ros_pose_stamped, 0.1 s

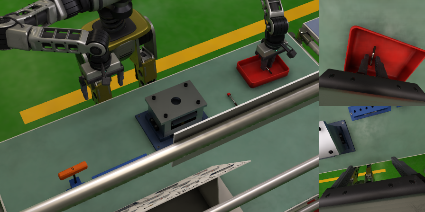R 378 -270 1143, 0 0 -100, -9 -100 0, 110. L 476 383 948, 0 0 -100, -7 -100 0, 20. Base. Camera 1295 -699 2374, -49 35 -80, 56 83 2
right_pose: {position: {x: 0.3779, y: -0.2701, z: 1.1430}, orientation: {x: -0.999, y: 0.043, z: 0.002, w: 0.000}}
right_gripper: {position: 0.1100}
left_pose: {position: {x: 0.4761, y: 0.3828, z: 0.9477}, orientation: {x: 0.999, y: -0.034, z: 0.000, w: 0.002}}
left_gripper: {position: 0.0196}
base: {forward: 0.0000, left: 0.0000, turn_left: 0.000}

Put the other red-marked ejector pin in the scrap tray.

right_pose: {position: {x: 0.3779, y: -0.2703, z: 1.1428}, orientation: {x: -0.999, y: 0.043, z: 0.002, w: 0.000}}
left_pose: {position: {x: 0.4763, y: 0.3808, z: 0.9697}, orientation: {x: 0.999, y: -0.034, z: 0.000, w: 0.002}}
